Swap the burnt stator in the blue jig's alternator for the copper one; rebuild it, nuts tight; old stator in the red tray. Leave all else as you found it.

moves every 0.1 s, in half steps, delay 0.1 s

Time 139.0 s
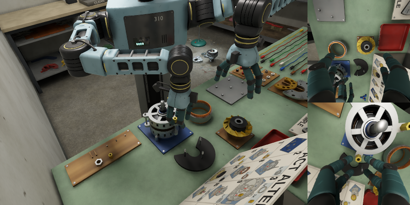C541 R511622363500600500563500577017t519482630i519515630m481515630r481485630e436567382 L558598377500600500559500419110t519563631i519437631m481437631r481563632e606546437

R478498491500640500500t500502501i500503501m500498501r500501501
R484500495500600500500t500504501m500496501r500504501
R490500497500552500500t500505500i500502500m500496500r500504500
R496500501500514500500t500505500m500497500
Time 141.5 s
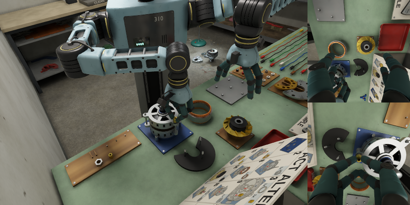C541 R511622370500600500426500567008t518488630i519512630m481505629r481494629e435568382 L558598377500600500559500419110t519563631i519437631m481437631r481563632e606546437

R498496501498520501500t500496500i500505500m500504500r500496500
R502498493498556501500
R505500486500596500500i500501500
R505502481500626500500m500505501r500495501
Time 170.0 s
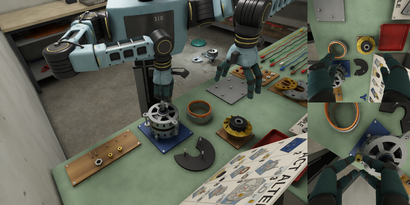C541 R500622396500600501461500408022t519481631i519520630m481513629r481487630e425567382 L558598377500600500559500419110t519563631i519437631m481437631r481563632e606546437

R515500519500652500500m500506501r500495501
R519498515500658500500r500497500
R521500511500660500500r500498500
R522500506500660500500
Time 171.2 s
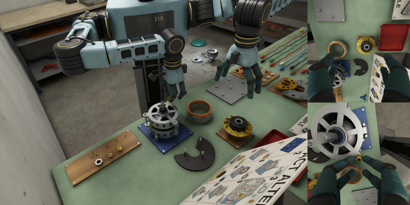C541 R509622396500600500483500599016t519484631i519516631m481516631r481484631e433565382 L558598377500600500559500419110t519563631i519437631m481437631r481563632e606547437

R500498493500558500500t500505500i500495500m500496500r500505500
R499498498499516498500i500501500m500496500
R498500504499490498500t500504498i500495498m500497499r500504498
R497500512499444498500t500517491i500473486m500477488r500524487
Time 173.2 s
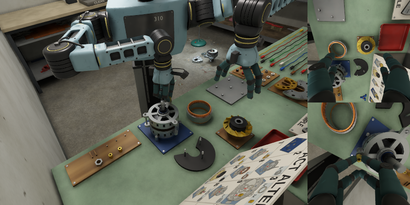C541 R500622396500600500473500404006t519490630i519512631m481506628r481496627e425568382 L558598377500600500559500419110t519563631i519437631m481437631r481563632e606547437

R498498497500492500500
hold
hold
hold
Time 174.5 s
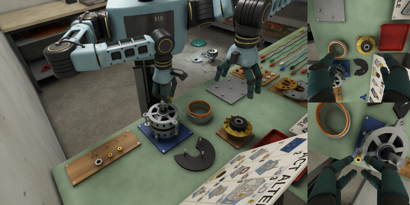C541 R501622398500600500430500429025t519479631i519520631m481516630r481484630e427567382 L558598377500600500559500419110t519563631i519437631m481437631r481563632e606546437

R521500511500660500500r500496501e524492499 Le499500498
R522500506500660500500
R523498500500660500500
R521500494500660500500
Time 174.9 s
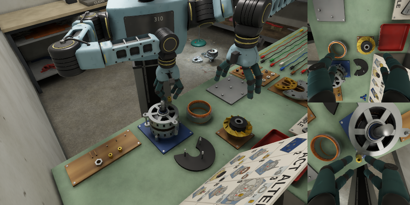C541 R505622399500600500400500508026t519479631i519521631m481520631r481480631e431566382 L558598377500600500559500419110t519563631i519437631m481437631r481563632e606546437

R519500488500660500500
R516498485499662498500t500508498i500487496m500487496r500513496
R511498481499662498500t500504500i500496500m500496500r500504500
R507498480500660500500t500503501i500497501m500497501r500503501
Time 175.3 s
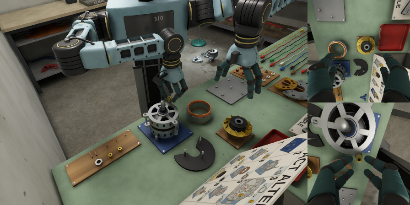C541 R508622397500600500443500582016t519483630i519516630m481515629r481485629e433566382 L558598377500600500559500419110t519563631i519437631m481437631r481563632e606546437

R501498479500652500500t500502502i500504502m500499502r500501502
R501500484500608500500t500503501r500503501
R500500493500556500500t500505500i500502500m500496500r500504500
R499500498500516500500t500507498i500489497m500491497r500509497
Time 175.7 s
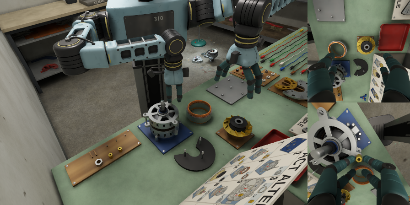C541 R509622394500600500514500599016t519486631i519518631m481513631r481487631e433565382 L558598377500600500559500419110t519563631i519437631m481437631r481563632e606546437

R498498504500490500500t500520490i500468484m500472484r500528484
R497498512500444500500t500530479i500455466m500459466r500541466
R497498520499398498500t500527482i500461471m500467473r500533473
R493496523500364500500t500527483i500461471r500533474
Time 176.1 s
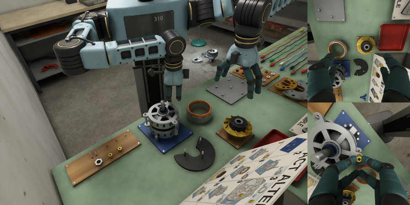C541 R509622394500600500502500600006t519490630i519512630m481505628r481495628e434566382 L558598377500600500559500419110t519563631i519437631m481437631r481563632e606546437

R487496525500348500500t500528481i500458466m500465470r500535470
R483496523500344500500t500529480i500457464m500464468r500536468
R477496520500342500500
R474496515499340498500
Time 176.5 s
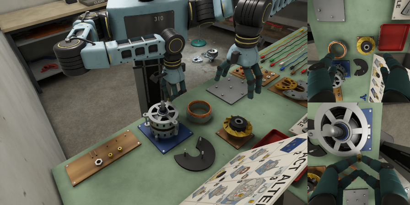C541 R508622398500600501429500570006t519490629i519512630m481504628r481495628e432566382 L558598377500600500559500419110t519563631i519437631m481437631r481563632e606546437

R472496509499340498500
R470496503498340501500
R470496498498340501500
R473496491498340501500
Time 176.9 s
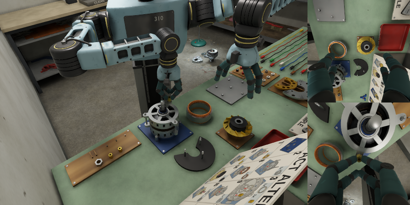C541 R504622400500600501400500490006t519490630i519512630m481504628r481495628e429567382 L558598377500600500559500419110t519563631i519437631m481437631r481563632e606546437

R475496487500340500500
R478496481499340498500
R483496478499348498500t500523487i500464476m500471478r500530478
R489496483499392498500t500508496i500486494m500489494r500511494
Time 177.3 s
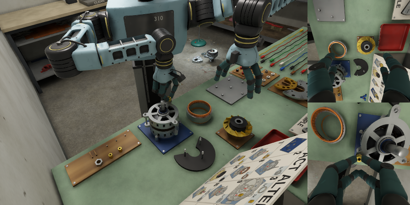C541 R501622398500600501444500417006t519490630i519512630m481504628r481495628e425567382 L558598377500600500559500419110t519563631i519437631m481437631r481563632e606546437

R494496489500444500500t500499500i500501500m500501500r500499500
R498498497500484500500t500497500i500503500m500503500r500497500
R498498501500510500500t500496500i500505500m500504500r500496500
R502498509500552500500t500493500i500509500m500510501r500490501
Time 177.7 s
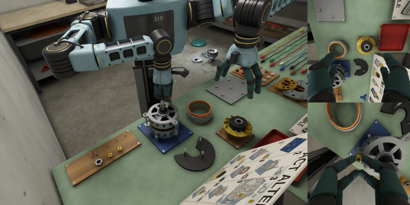C541 R500622396500600501475500403012t519486630i519514630m481507628r481492628e425568382 L558598377500600500559500419110t519563631i519437631m481437631r481563632e606546437

R507498515500594500500t500492500i500506500m500511502r500489502
R509498518500626500500t500496501i500503501m500510502r500491502
R515500519499640498500i500501501r500494502
R517500515500646500500m500504501e523490500
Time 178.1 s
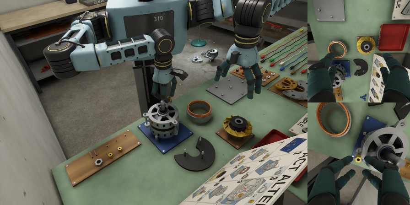C541 R501622398500600501432500426026t519479631i519521631m481518630r481482630e427567382 L558598377500600500559500419110t519563631i519437631m481437631r481563632e606546437

R519500511500648500500m500501501r500499501e526490501
R520498507500648500500t500507498i500489497m500491498r500510497
R520498503500648500500t500505500i500495500m500496500r500505500
R520498497500648500500t500504500i500496500m500496500r500504500
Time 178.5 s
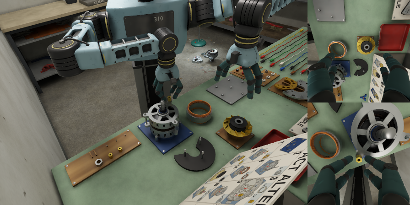C541 R504622399500600500400500498018t519483630i519516630m481516630r481484630e430566382 L558598377500600500559500419110t519563631i519437631m481437631r481563632e606547437

R518500494500640500500t500503501i500497501m500498501r500502501
R512500496500600500500t500504501m500497501r500504501
R504500499500552500500t500505500i500501500m500496500r500504500
R501500502499514498500t500502499i500496499m500498499
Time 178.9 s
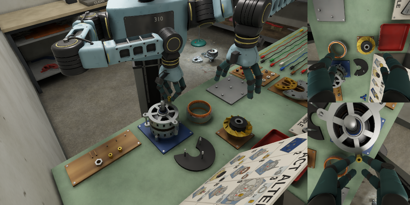C541 R507622398500600501421500562012t519487632i519515631m481513631r481488631e433566382 L558598377500600500559500419110t519563631i519437631m481437631r481563632e606547437

R497500502499490498500t500516491i500475487m500477488r500523487
R489498506500448500500t500526484i500460473m500464474r500536473
R483498508500406500500t500526484i500461472m500468476r500532475
R479496509498374501500i500461471m500469476r500531475
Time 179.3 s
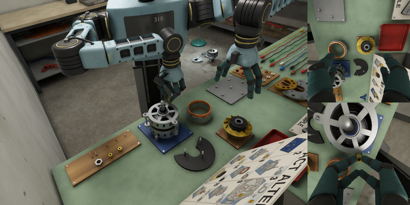C541 R507622399500600501415500553006t519490630i519512630m481505628r481496628e432566382 L558598377500600500559500419110t519563631i519437631m481437631r481563632e606547437

R475496507499360498500t500529481i500457465m500465471r500534470
R473496501500354500500i500456464m500465470r500535469
R474496495500352500500
R476496491500352500500i500457465
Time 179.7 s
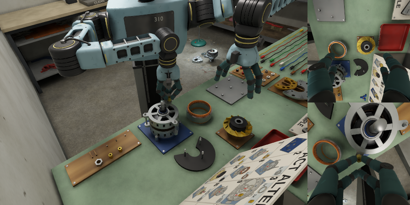C541 R504622399500600501402500480006t519490630i519512630m481505628r481496628e429567382 L558598377500600500559500419110t519563631i519437631m481437631r481563632e606547437

R477496487499352498500
R482496483499352498500
R485496481499360498500
R489496486500398500500
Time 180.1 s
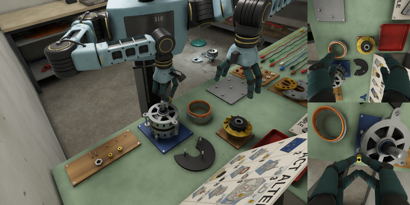C541 R501622397500600501447501415006t519490630i519512630m481505628r481496628e425567382 L558598377500600500559500419110t519563631i519437631m481437631r481563632e606547437

R493496490500442500500
hold
Rm500466471r500534470
hold
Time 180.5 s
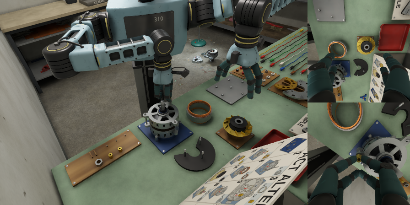C541 R500622396499600501479501402006t519490630i519512630m481505628r481496628e425568382 L558598377500600500559500419110t519563631i519437631m481437631r481563632e606547437

R497496500499500498500
hold
R497500502500500500500
hold
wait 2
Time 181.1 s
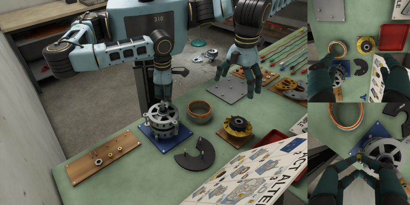C541 R500622396499600501480500402006t519490630i519512630m481505628r481496628e425568382 L558598377500600500559500419110t519563631i519437631m481437631r481563632e606547437

R498498501500506500500t500525485i500462472m500469477r500531476
R498496501499510498500t500511495i500482491m500486492r500514492
R498496501499512498500t500499500i500501500m500501500r500499500
R500498503499520498500t500498500i500503500m500504500r500496500
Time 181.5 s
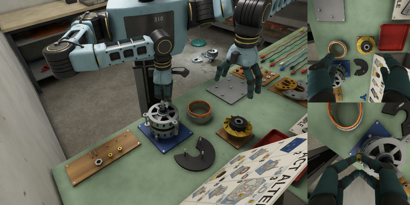C541 R500622396500600500477500403008t519488630i519513631m481506628r481495628e425568382 L558598377500600500559500419110t519563631i519437631m481437631r481563632e606547437

R502498509500558500500t500496500i500505500m500506500r500494500
R507498515500602500500t500493500i500508500m500510501r500489501
R512498519500636500500t500491500i500506500m500511502r500488502
R515500519500652500500t500495500m500509502
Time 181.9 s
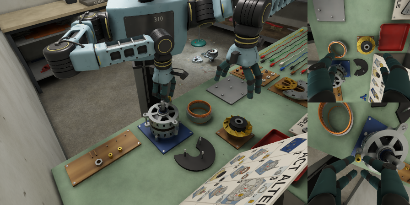C541 R501622398500600500437500422023t519480630i519520631m481515629r481485629e426567382 L558598377500600500559500419110t519563631i519437631m481437631r481563632e606547437

R519500515500658500500t500498501m500506502r500494502
R521500511500660500500
R522498506500660500500m500501501
R523498500500660500500
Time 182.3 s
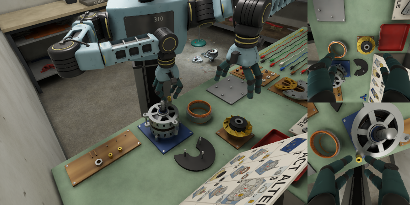C541 R504622399500600500400500497026t519478631i519521631m481521631r481479631e430567382 L558598377500600500559500419110t519563631i519437631m481437631r481563632e606547437

R521498494500660500500
R520500490500660500500t500501500r500501500
R516500485500660500500t500508497i500489497m500489496r500512496
R511500481498660501500t500505500i500496501m500495500r500505500
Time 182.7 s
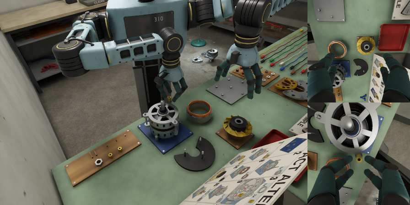C541 R508622398500600501434499575022t519481631i519519630m481519630r481482631e433567382 L558598377500600500559500419110t519563631i519437631m481437631r481563632e606547437

R506498478498660501500t500504501i500497501r500504501
R501498479497652500500t500502501i500498501m500499501r500502501
R501498484499608498500t500505500i500496500m500497500r500504500
R500500493499558498500t500505500i500495500m500496500r500505500
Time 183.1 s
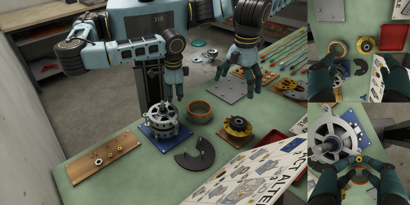C541 R509622394500600500509500600013t519486631i519515631m481514630r481487631e434566382 L558598377500600500559500419110t519563631i519437631m481437631r481563632e606547437

R499500498500516500500i500501500
R498500504500490500500t500502499i500498499r500501500
R497500512500444500500t500515492i500476488m500480490r500521489
R495498519500400500500t499526484i500460473m500465475r500535474
